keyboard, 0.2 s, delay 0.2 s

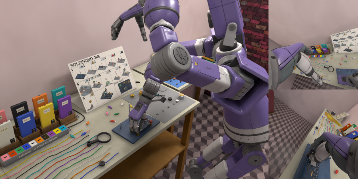R 41 824 979, 0 100 0, -69 0 -72, 16, tips 14 31 124, 25 62 125, 6 62 125, -10 43 55. L -7 336 949, 0 100 0, 98 0 -19, 96, tips 15 12 123, 21 -106 124, 4 -106 125, -13 -107 122. Base. Camera 877, 1 52 85, 100 -3 0

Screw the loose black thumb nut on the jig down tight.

R> a1 r1 s1 e12 x14 thumb 2 0 0
